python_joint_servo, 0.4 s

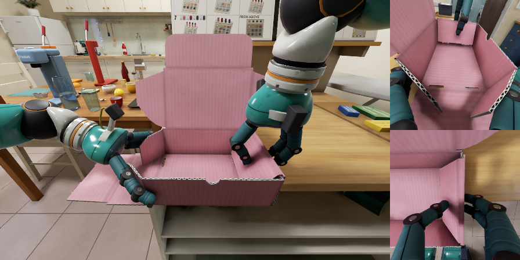R joints 78 52 -75 115 -109 81 -11, 418 -122 875, 15 0 -99, 2 -100 0, 24, tips 0 -20 144, 12 22 147, -12 21 146. L joints 40 48 -46 89 -57 54 -168, 428 66 852, -5 -91 -41, -100 3 6, 126, tips 0 87 137, 12 -84 140, -12 -85 140. Torso joints 484. Base. Head 0 30. Camera 198 0 1065, 87 0 -50, 0 -100 0
right.servo_j([1.353, 0.906, -1.316, 2.005, -1.903, 1.413, -0.185])
right.gripper.move(0.024)
right.move_thumb(0.000, -0.020, 0.144)
right.move_index(0.012, 0.022, 0.147)
right.move_middle(-0.012, 0.021, 0.146)
left.servo_j([0.704, 0.845, -0.802, 1.556, -0.998, 0.941, -2.934])
left.gripper.move(0.126)
left.move_thumb(0.000, 0.087, 0.137)
left.move_index(0.012, -0.084, 0.140)
left.move_middle(-0.012, -0.085, 0.140)
torso.move(0.484)
base.move(0.000, 0.000, 0.000)
head.move(-0.002, 0.522)

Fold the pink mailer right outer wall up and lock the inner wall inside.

right.servo_j([1.323, 0.902, -1.335, 1.991, -1.940, 1.389, -0.191])
right.gripper.move(0.000)
right.move_thumb(0.000, 0.005, 0.132)
right.move_index(0.012, 0.000, 0.138)
right.move_middle(-0.012, 0.001, 0.138)
left.servo_j([0.705, 0.846, -0.802, 1.557, -0.998, 0.941, -2.933])
left.move_thumb(0.000, 0.087, 0.138)
left.move_middle(-0.012, -0.084, 0.140)
